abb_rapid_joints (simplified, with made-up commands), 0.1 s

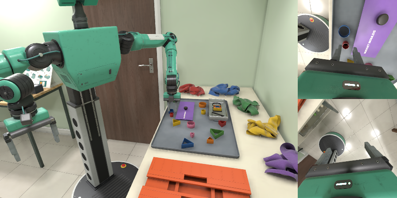R joints 14 86 -18 132 -95 90 -137, 382 -410 280, 0 0 -100, 0 -100 0, 110. L joints 55 85 -103 126 54 -55 -9, 308 416 59, 1 -1 -100, 89 46 1, 37. Torso joints 762. Base. Camera 1008 -503 640, -65 65 -39, 73 69 -7
T_ROB_R: MoveAbsJ [14.0,85.9,-17.8,132.1,-95.5,89.9,-136.8], v10, fine, tool0;
T_ROB_R: g_MoveTo 110.0;
T_ROB_L: MoveAbsJ [54.7,84.9,-102.6,126.4,53.9,-55.0,-8.9], v10, fine, tool0;
T_ROB_L: g_MoveTo 36.5;
Set_torso [761.6];
Set_base [0.0,0.0,0.0];

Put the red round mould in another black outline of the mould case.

T_ROB_R: MoveAbsJ [13.9,85.9,-17.9,132.1,-95.5,89.8,-136.8], v10, fine, tool0;
T_ROB_L: MoveAbsJ [58.3,84.2,-107.4,126.8,52.8,-54.5,-7.2], v200, fine, tool0;
Set_base [0.0,-0.1,0.0];
